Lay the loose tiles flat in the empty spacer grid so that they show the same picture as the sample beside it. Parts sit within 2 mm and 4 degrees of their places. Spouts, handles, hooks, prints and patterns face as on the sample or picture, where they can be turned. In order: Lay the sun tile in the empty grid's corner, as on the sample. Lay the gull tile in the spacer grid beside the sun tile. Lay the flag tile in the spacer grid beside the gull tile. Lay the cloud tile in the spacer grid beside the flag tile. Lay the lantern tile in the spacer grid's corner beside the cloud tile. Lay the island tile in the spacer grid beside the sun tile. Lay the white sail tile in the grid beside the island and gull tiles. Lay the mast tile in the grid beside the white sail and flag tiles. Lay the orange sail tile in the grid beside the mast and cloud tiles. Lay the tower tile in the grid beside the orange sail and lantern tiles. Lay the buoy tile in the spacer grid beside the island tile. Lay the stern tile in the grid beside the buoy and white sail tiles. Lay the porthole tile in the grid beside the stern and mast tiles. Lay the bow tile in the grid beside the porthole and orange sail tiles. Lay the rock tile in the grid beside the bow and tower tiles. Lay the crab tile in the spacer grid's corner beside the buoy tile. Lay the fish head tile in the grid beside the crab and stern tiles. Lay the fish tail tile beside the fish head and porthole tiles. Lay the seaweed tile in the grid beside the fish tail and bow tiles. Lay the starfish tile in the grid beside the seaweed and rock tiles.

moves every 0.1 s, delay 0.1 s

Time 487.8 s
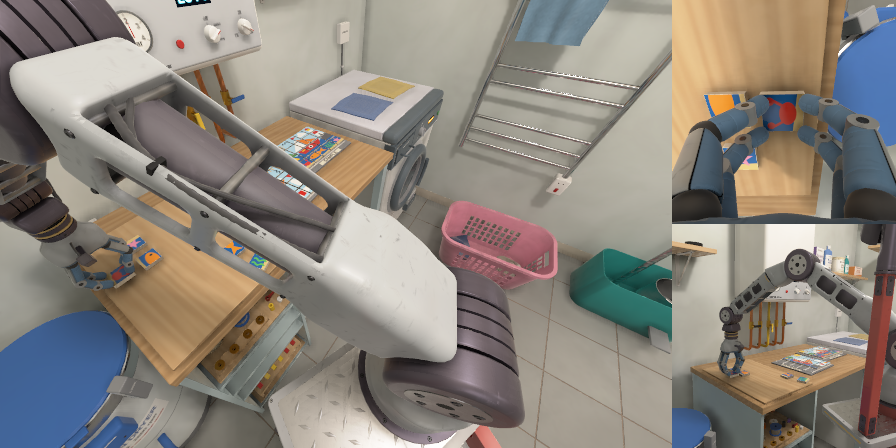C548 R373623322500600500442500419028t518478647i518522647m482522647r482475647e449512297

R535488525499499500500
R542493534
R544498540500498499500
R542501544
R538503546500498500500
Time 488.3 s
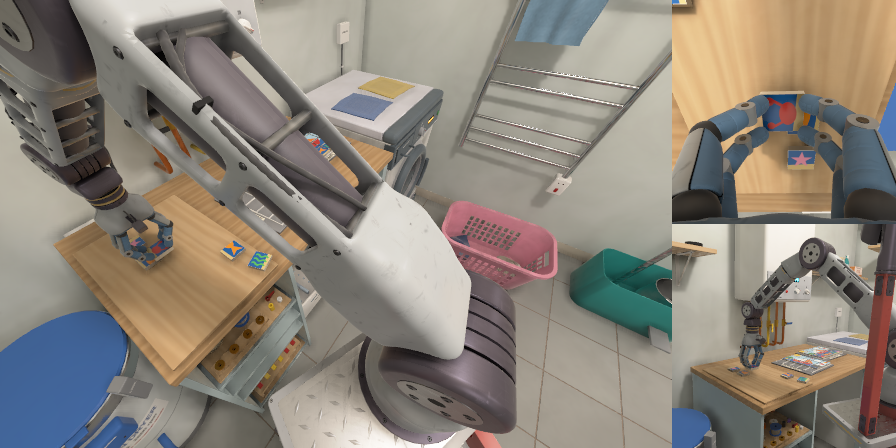C548 R395619341500600500444500417028t518478647i518522647m482522647r482475647e463500307

R534505548
R531506550500499499500
R527506553500498499500
R523505555
R518504558501499500500
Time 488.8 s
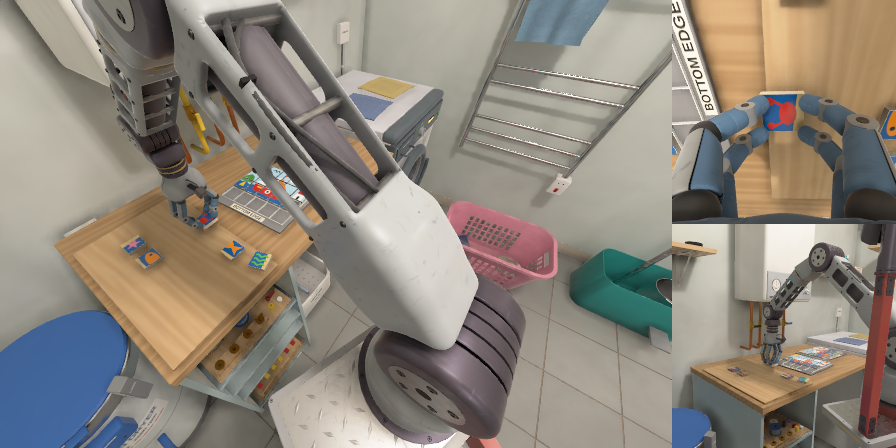C548 R411622370500600499446499416028t518478647i518522647m482522647r482475647e470503322

R514504559501499500500
R510503555501498500500
R506502548
R503501535
R502501522
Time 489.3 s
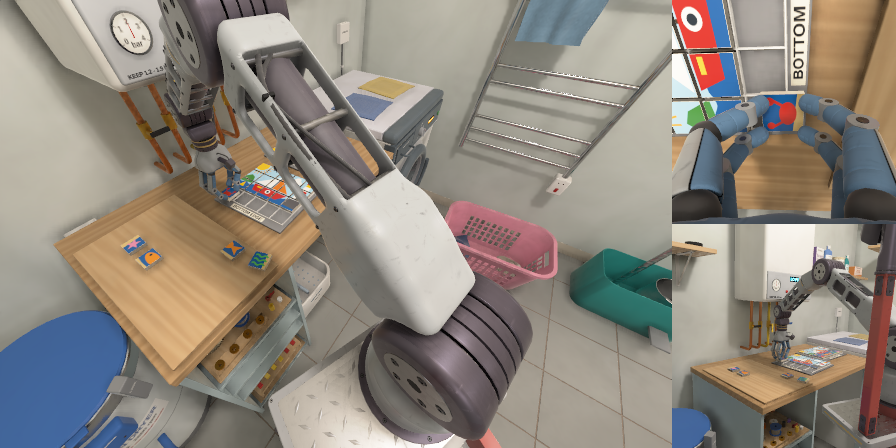C548 R416623397500600500448500414028t518478647i518522647m482522647r482475647e472515337

R500500510
hold
hold
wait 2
R499504499
R499507499
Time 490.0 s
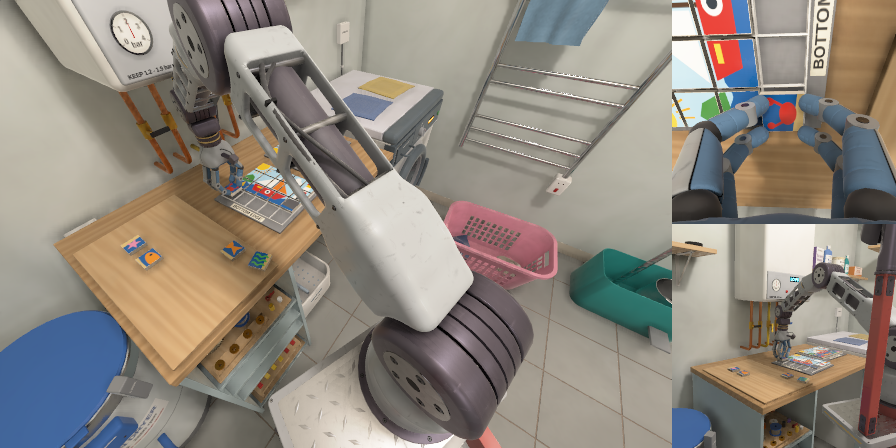C548 R416623399500600500448500414028t518478647i518522647m482522647r482475647e472516338

R499508499
R500507500500499500500
hold
R500501500
hold
